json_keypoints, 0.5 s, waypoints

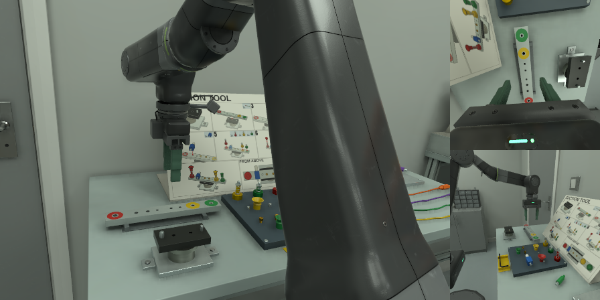R 634 54 120, 0 0 -100, -100 0 0, 62. Base. Camera 18 194 364, 88 -38 -29, -37 -92 7
{"arm": {"points": [634.0, 54.2, 239.7, 674.6, 54.3, 119.7, 593.0, 53.9, 119.8]}, "base": [0.0, 0.0, 0.000]}

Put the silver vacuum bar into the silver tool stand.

{"arm": {"points": [633.1, 65.9, 173.0, 673.6, 66.5, 52.9, 592.1, 65.0, 53.1]}, "base": [0.1, -0.1, 0.000]}
